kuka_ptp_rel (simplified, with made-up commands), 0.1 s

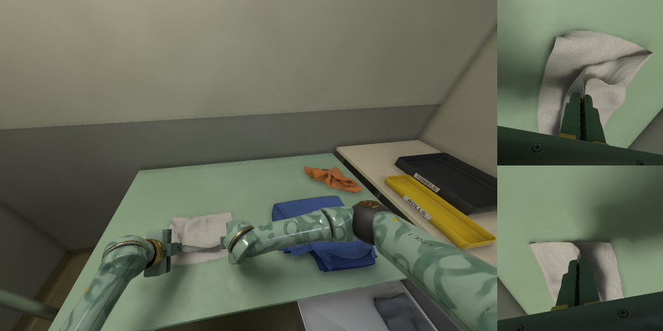R joints 65 19 -96 106 53 -90 31, 440 5 852, 50 16 -85, -86 0 -50, 2. L joints 7 23 -19 121 49 -96 -35, 440 185 853, 49 -21 -85, 87 1 50, 3. Torso joints 357. Base. Head -8 38. Camera 144 -12 1406, 78 -11 -62, -14 -99 0

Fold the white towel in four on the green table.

R: GRIP(3.4)
L: PTP_REL {A1 0.04, A2 -0.03, A3 -0.03, A4 -0.06, A5 -0.03, A6 0.01, A7 0.00}
L: GRIP(4.1)
